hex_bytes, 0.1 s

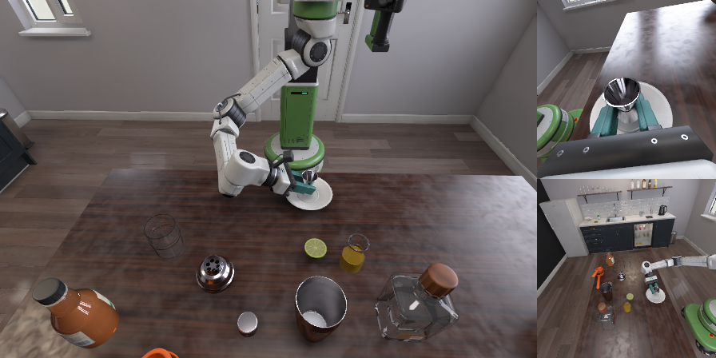R 115 578 563, 85 49 17, 20 0 -98, 33. Camera 1549, -1 70 71, 100 1 0

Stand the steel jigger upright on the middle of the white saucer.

7E280180F800800800FFF
